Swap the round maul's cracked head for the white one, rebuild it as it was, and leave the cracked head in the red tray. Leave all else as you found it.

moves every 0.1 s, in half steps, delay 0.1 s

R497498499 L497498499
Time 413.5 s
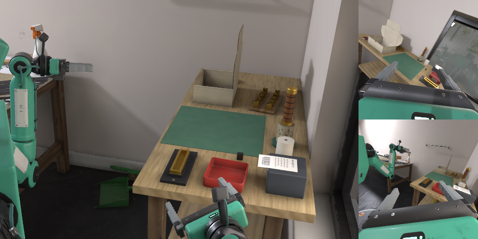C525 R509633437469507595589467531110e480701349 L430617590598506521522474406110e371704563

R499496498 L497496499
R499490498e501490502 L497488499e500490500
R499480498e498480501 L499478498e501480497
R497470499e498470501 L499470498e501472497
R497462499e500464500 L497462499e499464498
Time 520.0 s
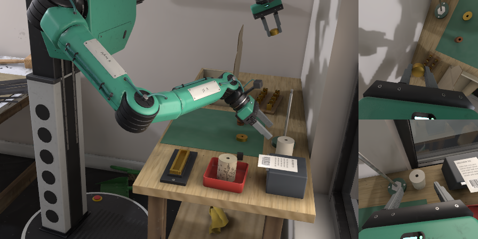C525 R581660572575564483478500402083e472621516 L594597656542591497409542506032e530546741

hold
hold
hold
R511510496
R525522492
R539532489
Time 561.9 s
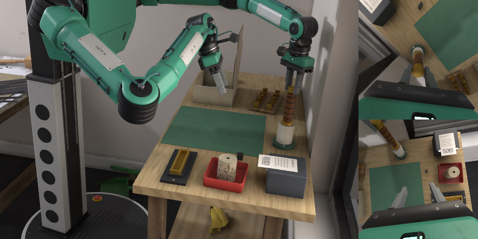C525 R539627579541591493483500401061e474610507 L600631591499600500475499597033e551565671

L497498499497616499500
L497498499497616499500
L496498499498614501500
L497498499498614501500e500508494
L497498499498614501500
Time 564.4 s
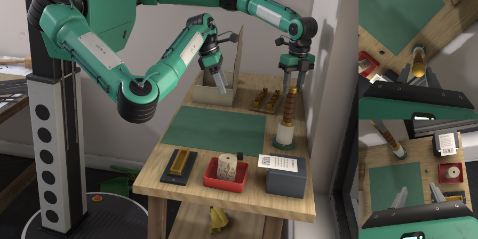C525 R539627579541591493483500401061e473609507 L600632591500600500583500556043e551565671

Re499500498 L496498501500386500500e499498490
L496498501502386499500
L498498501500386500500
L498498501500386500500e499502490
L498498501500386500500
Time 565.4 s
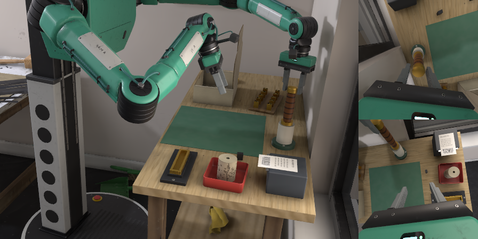C525 R539627579541591493483500401061e473609507 L600632591500600500410500544043e551563671

L496498501502392499500
L496498501500418500500e499498492
L498498501500446500500
L498496501500474500500
hold
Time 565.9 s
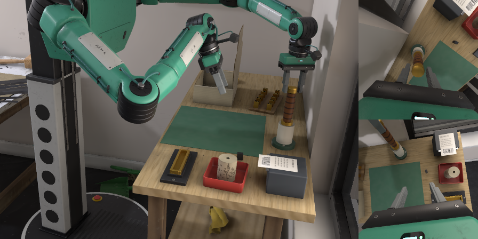C525 R539627579541591493483500401061e474609507 L600632591500600500402500481043e551562671

L498498501
L498498501500500500481
hold
hold
hold
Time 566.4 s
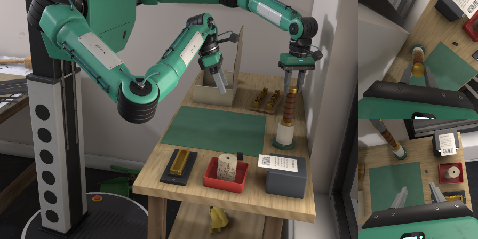C525 R539627579541591493483500401061e474609507 L600632591500600500402500481033e551562671

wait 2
L496498501500516500500
L496498501500536500500
L496498501500568500500
L498498501500598500500e497508492
L498498501498612501500
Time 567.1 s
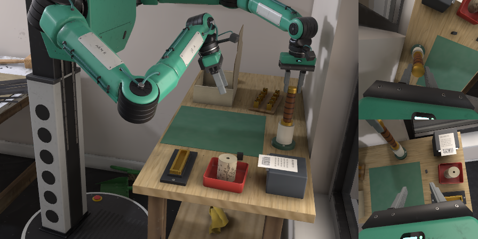C525 R539627579541591493483500401061e474609507 L600632591500600500404500527033e551563671

L498498501498614501500e499504490
L498498501497614499500
L498498501499614498500
L498498501499614498500
L498498501498614501500e500508494
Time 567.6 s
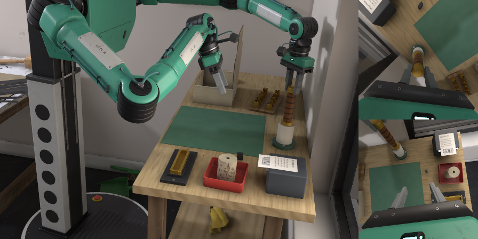C525 R539627579541591493483500401061e473609507 L600632591500600501475499597033e551565671

L498498501498614501500
L497498499497614499500e500506494
L497498499497614499500
L497498499498614501500e500506494
L497498499498614501500
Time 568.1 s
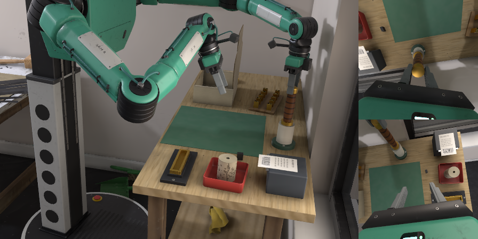C525 R539627579541591493483500401061e473609507 L600632591500600501571500570033e551565671

L496498499498614501500e500504494
L496498499498614501500
L496498499498616501500
L498498501498616501500e499508496
L498498501498614501500
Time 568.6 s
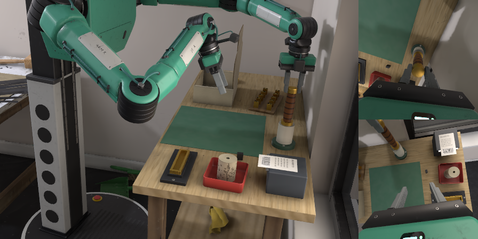C525 R539627579541591493483500401061e473609507 L600632591500600500596500473033e551566671

L497498499498614501500e498504494
L497498499500610500507
L496498499500584500500
L496498501500550500510
L498498501500510500500
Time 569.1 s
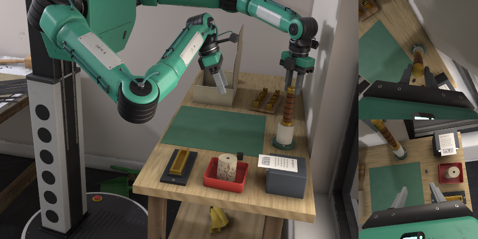C525 R539627579541591493483500401061e474609507 L600632591500600500546500411043e551567671

L498498501499474498500
L498498501499434498500e500496494
L497498503500402500500
L498496501500388500500
L498498501500386500500e499498492
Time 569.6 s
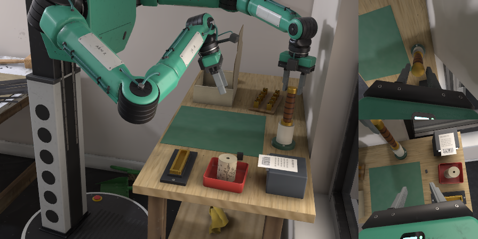C525 R539627579541591493483500401061e474610507 L600632591500600500589500455043e551567671

L496498501500386500500
L496498501500386500500
L496500501501386502500e501502489
L498498501503386501500
L498496501502384499500
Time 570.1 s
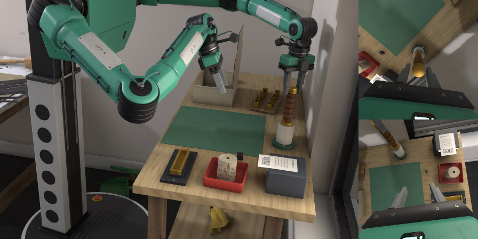C525 R539627579541591493483500401061e474609507 L600632591500600500583500555043e551565671

Re501500502 L496498499500386500500e499500492
L498498501500386500500
L498496501500386500500
Re500500500 L496498501500386500500e499498492
L496498501500386500500
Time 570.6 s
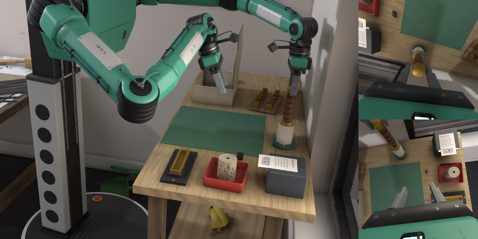C525 R539627579541591493483500401061e473609507 L600632591500600500494500600043e551565671

L498496501502384499500
Re500500500 L498498501502386499500e499500490
L498498501500386500500
L496498501500386500500e499494492
L496498501500384500500
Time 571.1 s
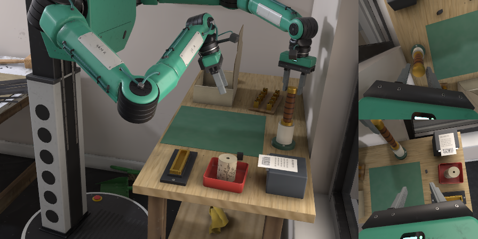C525 R539627579541591493483500401061e473609507 L600632591500600500410500544043e551563671

L497496499500392500500
L498498501500416500500
L498498501502448499500
L496498501500474500500
L496498501500492500500
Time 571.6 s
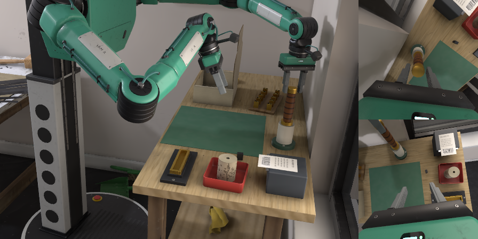C525 R539627579541591493483500401061e473609507 L600632591500600500402500481043e551563671

hold
L498498501500502500481
hold
L498498501500500500500
hold
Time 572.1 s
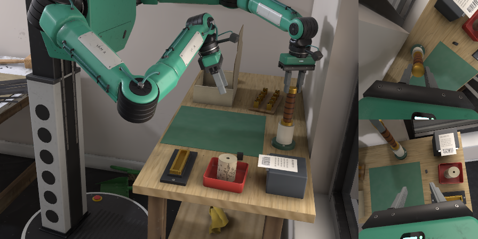C525 R539627579541591493483500401061e473609507 L600632591500600500402499481033e551563671

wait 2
L496498501500516500500e499498490
L496498501500536500500
L498498501500568500500
L498498501500598500500
L498498501497612499500e501508491
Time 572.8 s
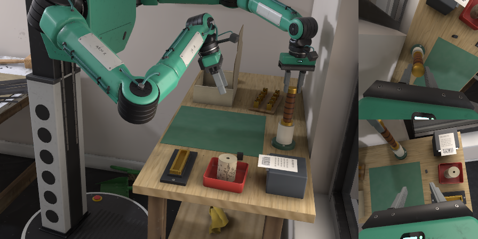C525 R539627579541591493483500401061e474610507 L600632591499600500402499517033e551564671

L496498501497614499500
L498498501497614499500
L497498499498614501500e497508492
L497498499498614501500
L497498499497614499500
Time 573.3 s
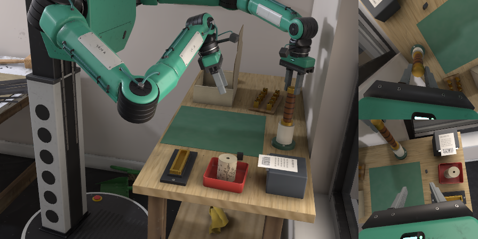C525 R539627579541591493483500401061e474609507 L600632591499600501465499594033e551565670

L498498501497614499500e501508496
L498498501498616501500
L497498499498616501500e500506494
L497498499498614501500
L497498499498614501500e500506494
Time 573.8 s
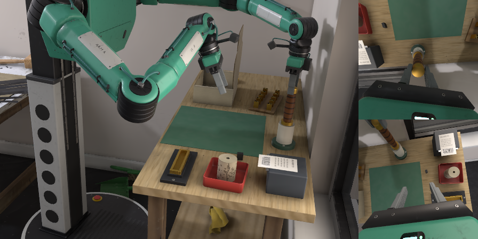C525 R539627579541591493483500401061e473609507 L600632592500600501564499577033e551566671

L497498499498614501500
L496498499498614501500e500506494
L496498499498614501500
L496498501498614501500e501504496
L498498501499614503500
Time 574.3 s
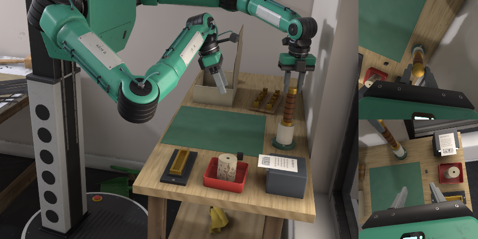C525 R539627579541591493483500401061e474609507 L600632591501600501599499483033e551566671

L497498499499614503500
L496498499500610500507e498506494
L496498501500584500500
L498498501500550500510
L498498501500510500500
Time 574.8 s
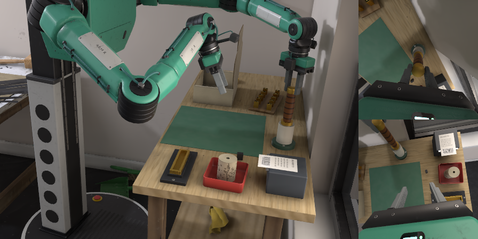C525 R539627579541591493483500401061e473609507 L600632591500600500548500412042e551567671

L498498501500474500500
L496498501500434500500e501498489
L496498501500402500500
L498496501500388500500
L498498501502384499500e499500490
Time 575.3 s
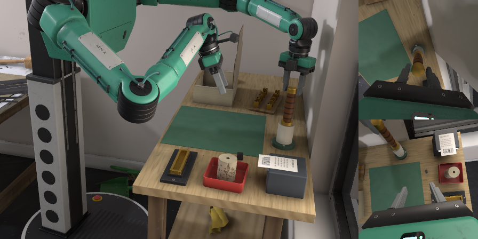C525 R539627579541591493483500401061e473609507 L600632591500600500584500446043e551567671

L498498501502386499500
L498498501502386499500
L496498501500386500500e501498491
L496498501500386500500
L496496501500386500500
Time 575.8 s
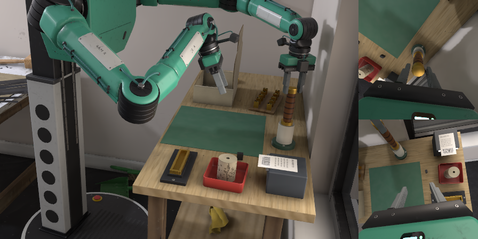C525 R539627579541591493483500401061e474609507 L600632591500600500589500546043e551565671

L496500501500384500500e501502491
L498498501500384500500
L498498501500386500500
Re500502500 L496498501501386502500e499500490
L496498501503386501500
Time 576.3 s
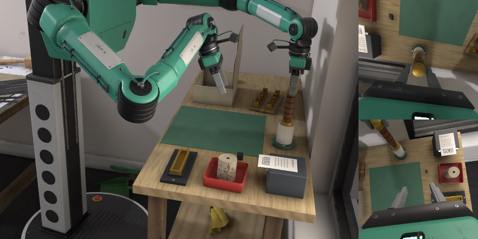C525 R539627579541591493483500401061e473609507 L600632591500600500504500600043e551565671

L498496501502386499500
Re499500498 L498498501500386500500e499498492
L498498501500386500500
L498496501502386499500
L496498499502386499500e497498492
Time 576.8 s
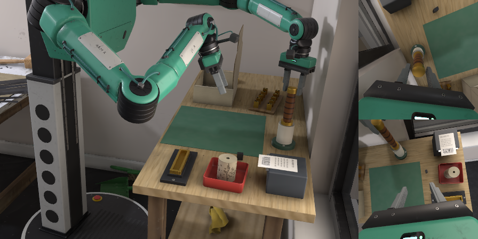C525 R539627579541591493483500401061e473609507 L600632591499600500416499554043e551564671

L496498501500390500500
L498496501499416498500
L498498501500448500500
L496498501500476500500
L496498501500492500500
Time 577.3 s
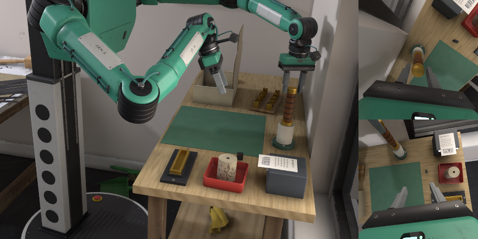C525 R539627579541591493483500401061e474609507 L600632591500600499402499482043e551563671

L498498501
L498498501500500500481
hold
hold
hold
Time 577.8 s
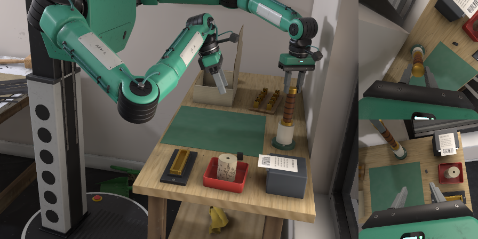C525 R539627579541591493483500401061e474609507 L600632591500600499402500481033e551563671

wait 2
L496498501500516500500
L496498501500536500500e500500487
L498498501500570500500
L498498501500598500500
L498498501499612498500e499508492
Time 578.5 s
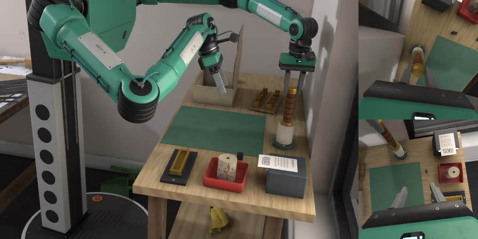C525 R539627579541591493483500401061e473609507 L600632591499600500404499528033e551564671

L498498501497614499500
L498498501498614501500
L498498501498614501500e499510492
L498498501497614499500
L497498499497614499500e500506494
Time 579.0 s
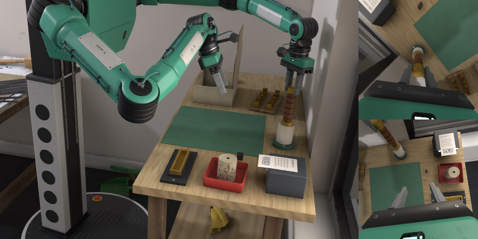C525 R539627579541591493483500401061e473609507 L600632591499600500476499597033e551565671

L497498499497614499500
L497498499497614499500e502504493
L497498499498614501500
L497498499498614501500
L497498499498614501500e500504494
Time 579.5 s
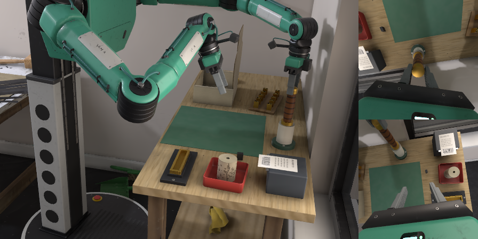C525 R539627579541591493483500401061e473609507 L600632591500600501571499570033e551566671

L496498501498616501500
L496498499498614501500
L497498499498614501500e499506492
L497498499498614501500
L496498499498616501500
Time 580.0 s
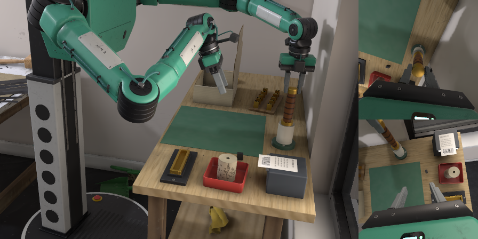C525 R539627579541591493483500401061e473609507 L600632591500600501596500473033e551566671

L496498501498614501500e499506498
L498498501498610501507
L498498501500584500500
L497498499500552500510
L496498501499510498500
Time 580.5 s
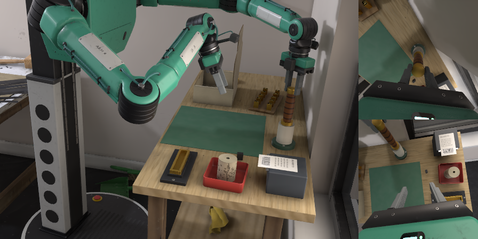C525 R539627579541591493483500401061e474610507 L600632591500600500546500411043e551568671

L496498501499474498500
L499498503500432500500e499494492
L498498501500402500500
L498498501500388500500
L496498501500386500500
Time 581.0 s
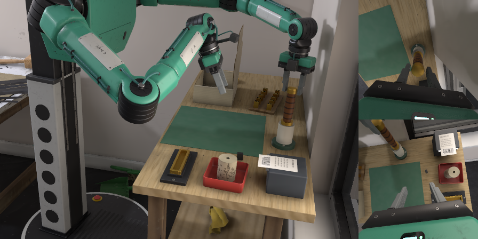C525 R539627579541591493483500401061e474610507 L600632591500600500589500455043e551567672

L498498501502384499500e499500485
L498498501503384501500
L498498501500386500500e501498489
L496500501500386500500
L496496501500386500500
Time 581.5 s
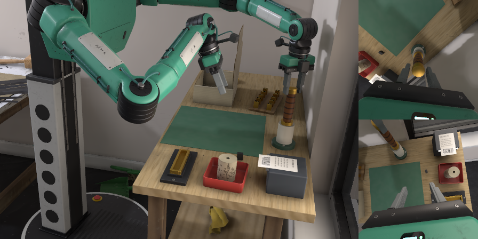C525 R539627579541591493483500401061e474609507 L600633591500600500583500555043e551566671

L496496501500386500500e501498491
L498498501502386499500
L497498499500386500500
L496500499500386500500e499500492
Re501504504 L498498501500386500500
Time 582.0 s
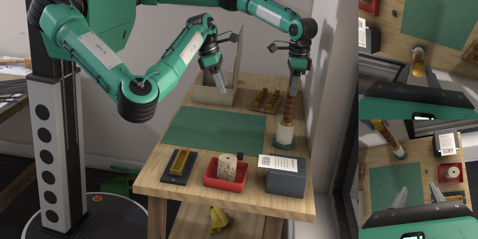C525 R539627579541591493483500401061e473609507 L600633591500600500494500600043e551565671

L498496501500386500500
L496498501500386500500e499500490
L498496501500386500500
L496496501500386500500e501494489
L496498501500386500500
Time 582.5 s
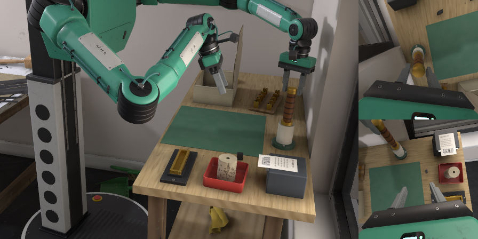C525 R539627579541591493483500401061e473610507 L600633591500600500411500545043e551564671

L498498501502390499500
L499500503502416499500
Re499500498 L498498501500446500500e499498490
L496498501500474500500
hold
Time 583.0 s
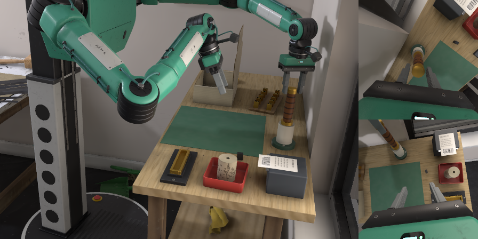C525 R539627579541591493483500401061e473609507 L600633591500600500402500481043e551563671

hold
L498496501500500500481
hold
hold
hold
hold
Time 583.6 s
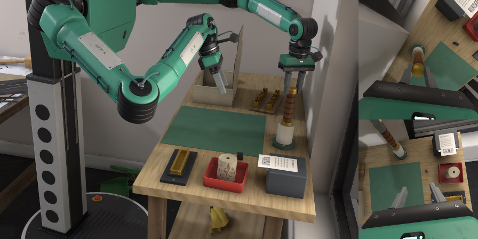C525 R539627579541591493483500401061e473609507 L600632591500600500402500481033e551563670

hold
L498498501500516500500
L498498501498536501500
L496498501498566501500
L496498501500590500500e498510494
L498498501500602500500
L498498501498604501500e500506487
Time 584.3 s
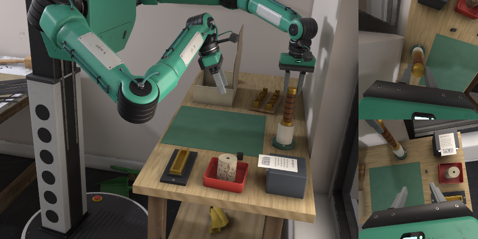C525 R539627579541591493483500401061e473609507 L600632591500600500406500534033e551564671

L498498501498606501500
L498498501497606499500
L498498501497604499500e501510496
L497498499497604499500
L497498499497604499500e500506494
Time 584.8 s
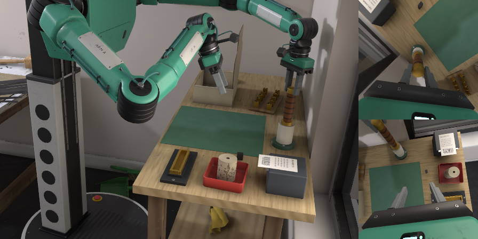C525 R539627579541591493483500401061e473609507 L600632592499600501473499596033e551565671

L497498499497606499500
L497498499497606499500e501504496
L497498499498604501500
L497498499498604501500
L497498499496604501500e502504493
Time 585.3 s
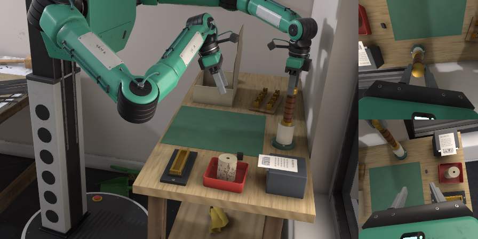C525 R539627579541591493483500401061e473609507 L600633591500600501564499577033e551566671

L496498499496604501500
L496498499498604501500
L496498499499598503500
L498498501501590502500e499504490
L496498501501576502500
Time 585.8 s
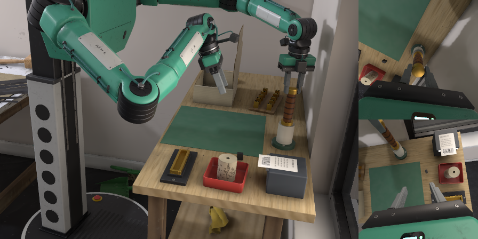C525 R539627579541591493483500401061e474610507 L600633591501600500600499496033e551566671

L496498501500566500500
L496498501500556500500
L496498501500548500500
L497498499500540500500
L497498499500532500500
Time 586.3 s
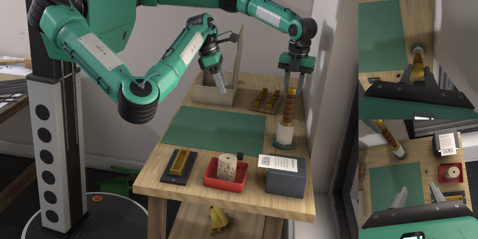C525 R539627579541591493483500401061e474610507 L600633591501600500585500447033e551567671

L498498501500520500500
hold
hold
L498498501500502500522
hold
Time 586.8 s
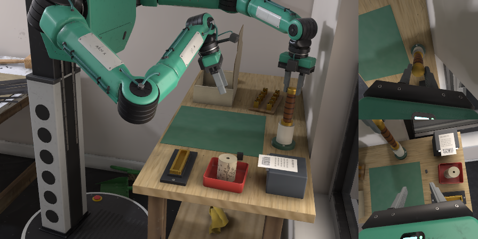C525 R539627579541591493483500401061e474610507 L600633591500600500578500438033e551568671

hold
hold
L496494501
L496478501e500486494
L497460503
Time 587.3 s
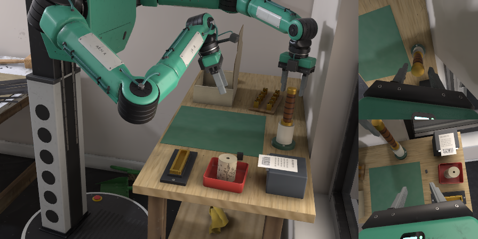C525 R539627579541591493483500401061e474610507 L600632591500600500578500437055e551566671

L489438512499500496500
L477430527499500490500
L460438550499500479500
L442458571499500473500e495460609
L432468580498500469500e488460614
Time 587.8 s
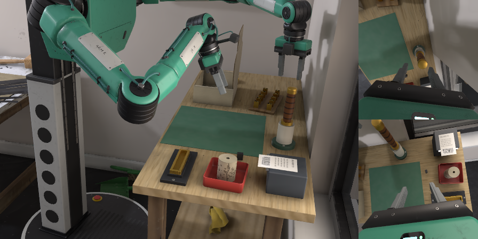C525 R539627579541591493483500401061e473609507 L594618599511599500577491437055e551556689

L431470583498500469500
L433472578499500471500
L439474569499500473500
L453480554501500478500
L468486536501500485500
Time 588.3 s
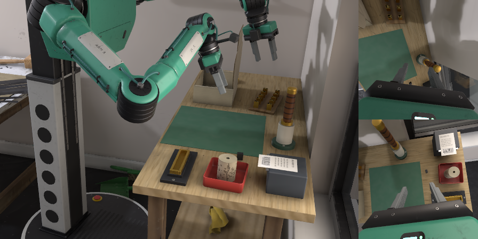C525 R539627579541591493483500401061e473609507 L578610619538592498571469437055e545550714

L485492518
hold
hold
hold
L496498499
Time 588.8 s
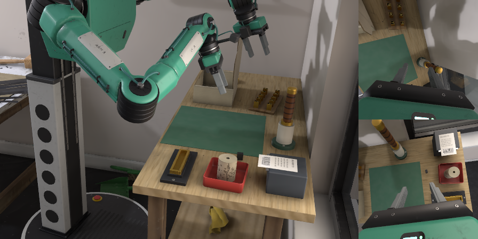C525 R539627579541591493483500401061e473609507 L575609622542591498570466437055e544550716

hold
hold
hold
L497498497
hold
L496498499
